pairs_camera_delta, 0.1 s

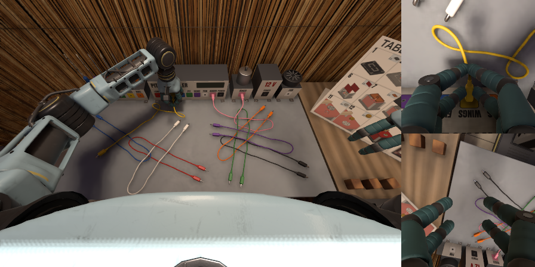R 416 18 360, 0 45 89, -95 27 -14, 40, tips 18 -28 131, 19 28 131, -19 28 131, -19 -28 131. L -118 -142 634, -1 44 90, -100 0 -1, 0, tips 18 5 131, 19 -5 132, -19 -8 131, -19 12 130. Base. Head 0 63. Camera 543, 0 -45 -89

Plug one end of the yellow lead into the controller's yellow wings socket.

R: position x=+0 y=+0 z=+0 rotation rx=-0.1 ry=+0.0 rz=+0.0 grip=-1 thumb thumb_x=+0 thumb_y=+0 thumb_z=+0 index index_x=+0 index_y=+0 index_z=+0 middle middle_x=+0 middle_y=+0 middle_z=+0 ring ring_x=+0 ring_y=-1 ring_z=+0 | L: position x=+0 y=-10 z=+5 rotation rx=+0.3 ry=+0.0 rz=+0.0 thumb thumb_x=+0 thumb_y=-37 thumb_z=-33 index index_x=+0 index_y=+49 index_z=-58 middle middle_x=+0 middle_y=+48 middle_z=-52 ring ring_x=+0 ring_y=-49 ring_z=-49 | base forward=+0 left=+0 turn_left=+0.0
